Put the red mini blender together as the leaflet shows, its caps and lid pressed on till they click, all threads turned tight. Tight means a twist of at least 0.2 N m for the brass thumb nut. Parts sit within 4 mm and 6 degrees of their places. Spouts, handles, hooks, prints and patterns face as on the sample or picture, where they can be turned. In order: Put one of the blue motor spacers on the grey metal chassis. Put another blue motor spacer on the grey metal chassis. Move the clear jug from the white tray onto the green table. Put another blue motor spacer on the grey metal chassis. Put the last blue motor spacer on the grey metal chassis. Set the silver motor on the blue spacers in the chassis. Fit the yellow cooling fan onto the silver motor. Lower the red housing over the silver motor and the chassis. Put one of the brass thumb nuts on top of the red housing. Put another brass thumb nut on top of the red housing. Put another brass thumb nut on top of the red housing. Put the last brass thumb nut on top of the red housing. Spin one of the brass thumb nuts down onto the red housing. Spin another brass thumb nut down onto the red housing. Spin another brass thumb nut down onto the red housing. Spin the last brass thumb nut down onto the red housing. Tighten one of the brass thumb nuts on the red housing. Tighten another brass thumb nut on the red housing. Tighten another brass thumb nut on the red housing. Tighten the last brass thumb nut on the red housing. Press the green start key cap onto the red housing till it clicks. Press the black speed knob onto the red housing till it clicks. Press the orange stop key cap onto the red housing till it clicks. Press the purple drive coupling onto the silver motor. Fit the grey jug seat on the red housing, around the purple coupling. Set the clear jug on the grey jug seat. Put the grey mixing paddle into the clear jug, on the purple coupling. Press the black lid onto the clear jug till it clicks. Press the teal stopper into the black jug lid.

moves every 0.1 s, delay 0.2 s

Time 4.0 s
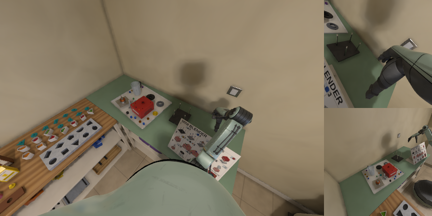C549 R593659355500600500524500597115t519487648i527625649m505626650r484626645e542654278 E514549

hold
R495497506
R488492516
R480487527
R474482536
R469481540
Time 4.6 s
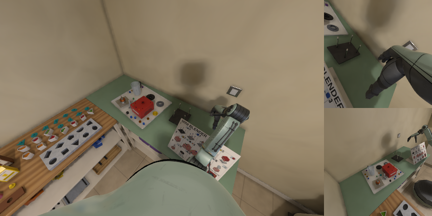C549 R590657360500600500524500597115t519487648i527625649m505626650r484626645e541654281 E514549

R467481541
R464485537
R459491533
R455496530
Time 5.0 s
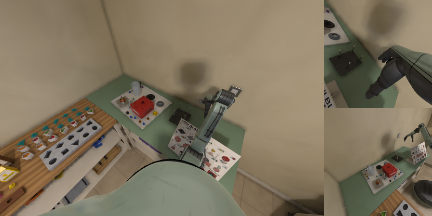C549 R576649377500600499524501597115t519487648i527625649m505626650r484626645e539649292 E514549

R453498528
R452499526
R452500526
R452500526
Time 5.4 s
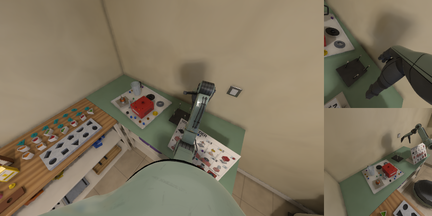C549 R556647390500600500524500597115t519487648i527625649m505626650r484626645e530647300 E514549

R452500526
R452500526
R452500526
R452499526
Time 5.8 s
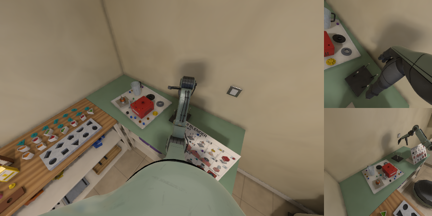C549 R535647402500600499524500597115t519487648i527625649m505626650r484626645e519645307 E514549

R452500525
R451502524
R451505522
R450508520
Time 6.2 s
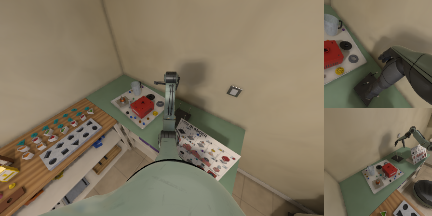C549 R513647413500600499524501597115t519487648i527625649m505626650r484626645e509641313 E514549

R450511518
R450512517
R450513516
R450513515
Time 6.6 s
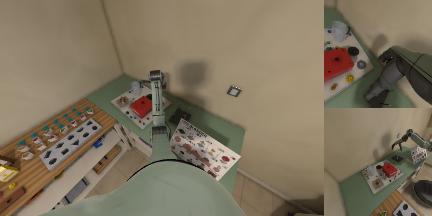C549 R491651422500600499524501597115t519487648i527625649m505626650r484626645e497636317 E514549

R450513515
R456511514
R466509511
R480505506
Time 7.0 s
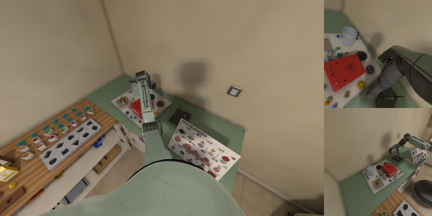C549 R469657429500600499524501597115t519487648i527625649m505626650r484626645e486631320 E514549

R493502502
hold
hold
hold
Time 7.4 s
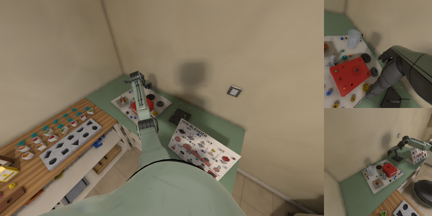C549 R461659431500600500524500597115t519487648i527625649m505626650r484626645e481627322 E514549

hold
R501500500
R502499500
R502499500 B500500501
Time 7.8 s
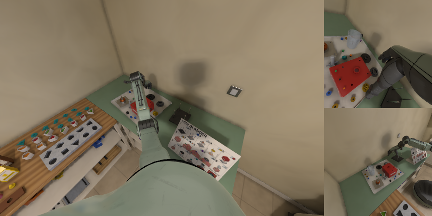C549 R462659431500600500524500597115t519487648i527625649m505626650r484626645e481627322 E514549

R502500500 B500500502
R502500501500501500500 B500500503
R502500501 B500500504
R503500500 B500500505
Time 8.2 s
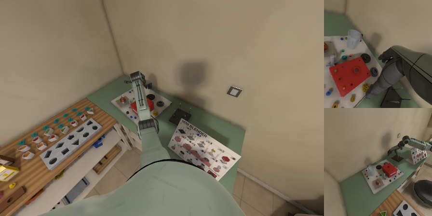C549 R462659431500600500524500597115t519487648i527625649m505626650r484626645e482627322 E514549

R505500500 B500500506
R506500501500501500500 B500500506
R507499501 B500500507
R509500501500501500500 B500500508
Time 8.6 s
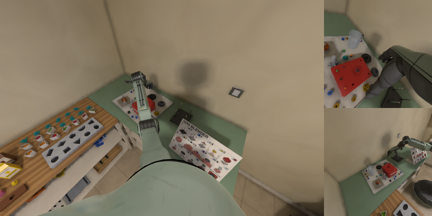C549 R464659432500600500525500597115t519487648i527625649m505626650r484626645e483627322 E514549

R510500502500502500500 B500500509
R511500502 B500500509
R513499502500501500500 B500500510
R514500501500502500500 B500500510
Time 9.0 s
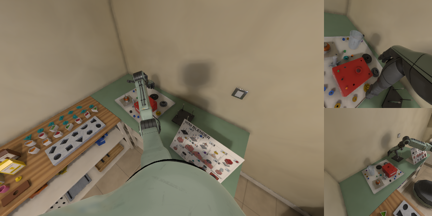C549 R468659432500600500527500596115t519487648i527625649m505626650r484626645e484627322 E514549

R514500501500502500500 B500500511
R515500502500502500500 B500500512
R516499502500502500500 B500500513
R517499502500503500500 B500500513
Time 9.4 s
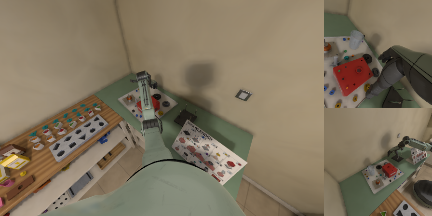C549 R474659433500600500529500596115t519487648i527625649m505626650r484626645e487628323 E514549

R518500501500503500500 B500500514
R520500501500503500500 B500500515
R520500501500503500500 B500500516
R520500502 B500500516
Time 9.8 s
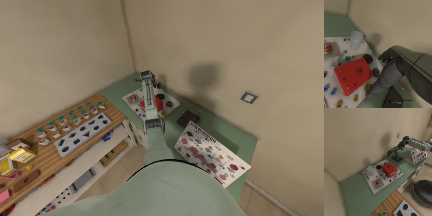C549 R482659434500600500533500594115t519487648i527625649m505626650r484626645e490628323 E514549

R523500501500503499500 B500500516
R524500501500504499500 B500500517
R524500500500503500500 B500500518
R525500500500503500500 B500500519
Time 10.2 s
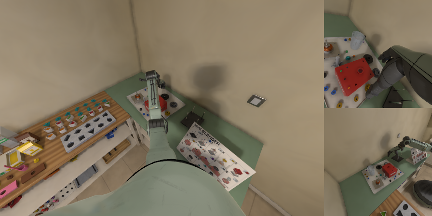C549 R492659434500600500537500593115t519487648i527625649m505626650r484626645e494628324 E514549

R526500500500504500500 B500500519
R526500500500504500500 B500500519
R527500499500503500500 B500500520
R529500498500504500500 B500500521
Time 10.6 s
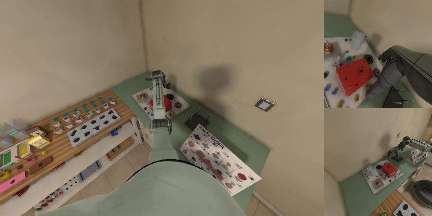C549 R503659435500600500542500591115t519487648i527625649m505626650r484626645e499629324 E514549

R529500498500504500500 B500500521
R529500498500504500500 B500500521
R530500497500504500500 B500500521
R531500496500504499500 B500500522
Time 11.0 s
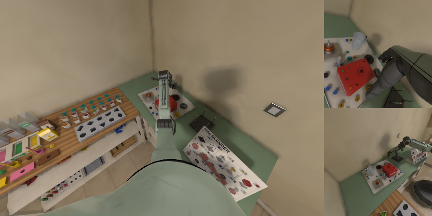C549 R515659434499600500547500588115t519487648i527625649m505626650r484626645e505629324 E514549

R531500496500504499500 B500500523
R531500496500505500500 B500500523
R532500495500505500500 B500500523
R533500494500504500500 B500500523
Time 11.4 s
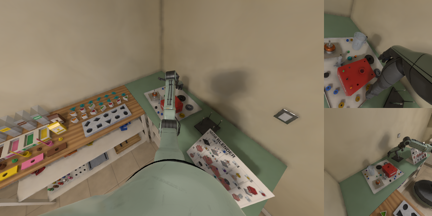C549 R529659432500600500553500585115t519487648i527625649m505626650r484626645e510629323 E514549

R534500493500504500500 B500500524
R533500493500505500500 B500500524
R533500492500505499500 B500500524
R534499491500505499500 B500500524
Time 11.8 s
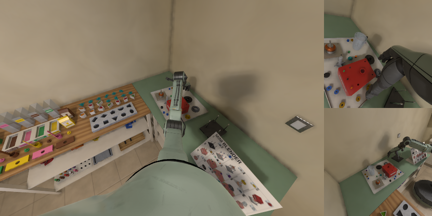C549 R545659429499600500560500580115t519487648i527625649m505626650r484626645e517629322 E514549

R534500491500505500500 B500500525
R534500490500505500500 B500500525
R534500489500505500500 B500500525
R534500489500505500500 B500500525
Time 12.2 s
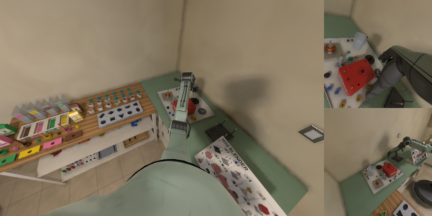C549 R559659426500600500565500576115t519487648i527625649m505626650r484626645e523629321 E514549

R534500488500505500500 B500500525
R534499487500505499500 B500500525
R534500487500505499500 B500500525
R534500486500505500500 B500500525
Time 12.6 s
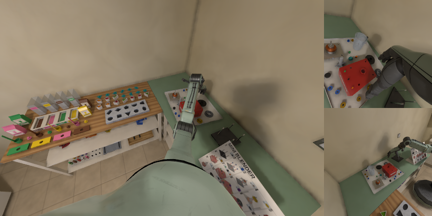C549 R574659421499600500570500571115t519487648i527625649m505626650r484626645e530629319 E514549

R533500485500505500500 B500500525
R533499485500505500500 B500500525
R532500484500505500500 B500500525
R532500483500505499500 B500500525
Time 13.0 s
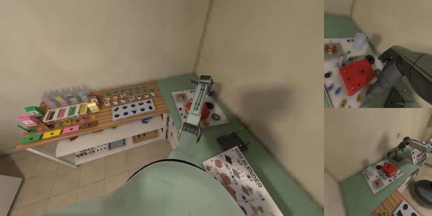C549 R589659415500600500576500565115t519487648i527625649m505626650r484626645e536629317 E514549

R532500483500505499500 B500500525
R532499483500505500500 B500500524
R531500481499505500500 B500500524
R530500481499505500500 B500500524
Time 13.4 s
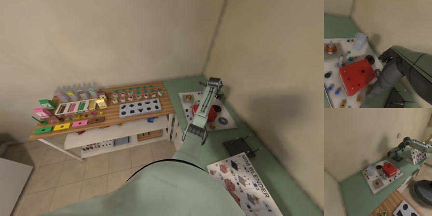C549 R603659407500600501580500559115t519487648i527625649m505626650r484626645e542629314 E514549

R529500481500505500500 B500500524
R529500481500505500500 B500500524
R528500480500504500500 B500500523
R528499480500504499500 B500500523
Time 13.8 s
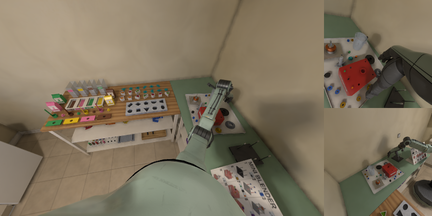C549 R616659399500600500585500553115t519487648i527625649m505626650r484626645e549628311 E514549

R528500479500505499500 B500500523
R526500480500505500500 B500500522
R525499480500504500500 B500500521
R525499479500504500500 B500500522
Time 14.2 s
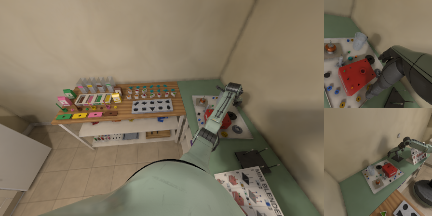C549 R629659390500600500588500547115t519487648i527625649m505626650r484626645e554628307 E514549

R524500479500505500500 B500500522
R523500479500505500500 B500500521
R523500479500504499500 B500500520
R523500479500504499500 B500500519
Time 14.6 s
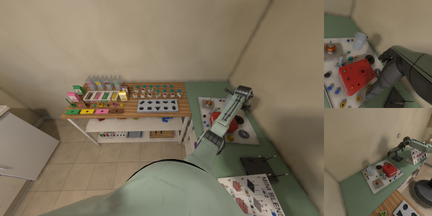C549 R641659380499600500592500540115t519487648i527625649m505626650r484626645e560627303 E514549

R522500479499504500500 B500500519
R520500480499504500500 B500500519
R518500480500504500500 B500500518
R518500480500504500500 B500500517
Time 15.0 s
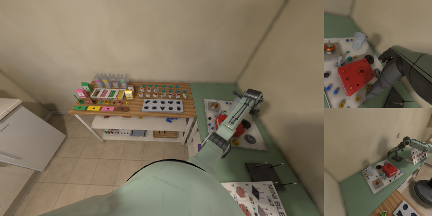C549 R650659372500600500594500535115t519487648i527625649m505626650r484626645e564627300 E514549

R518500480500504500500 B500500517
R516500481500503500500 B500500517
R516500481500503500500 B500500516
R515499482500503499500 B500500515
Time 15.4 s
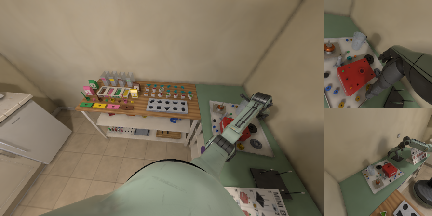C549 R658659363500600500596500530115t519487648i527625649m505626650r484626645e567626296 E514549

R515499482500503499500 B500500514
R514500482500503500500 B500500514
R513500483500503500500 B500500513
R511500485500503500500 B500500512
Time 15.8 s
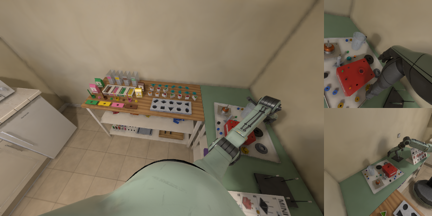C549 R664659355500600500597500525115t519487648i527625649m505626650r484626645e570626293 E514549

R511499485500503500500 B500500512
R511499485500503500500 B500500511
R510500486 B500500510
R509500486500502500500 B500500509
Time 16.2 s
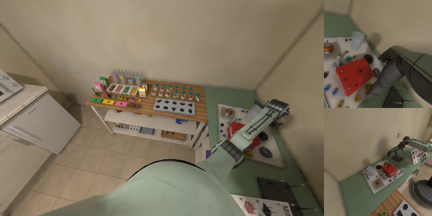C549 R670659348500600500598500521115t519487648i527625649m505626650r484626645e573625290 E514549

R509500487500502500500 B500500509
R507500489500502500500 B500500508
R506500490499502500500 B500500507
R506500490499502500500 B500500507
